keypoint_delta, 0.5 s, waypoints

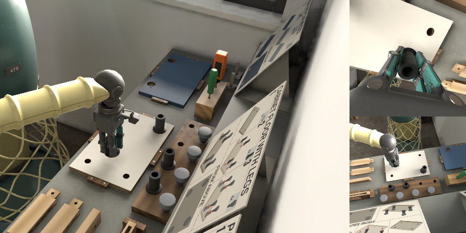R -130 813 825, 1 100 0, -38 1 -92, 30. Camera 894, 5 63 77, 100 -9 0

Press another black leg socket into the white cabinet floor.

R457510483487500473510500528
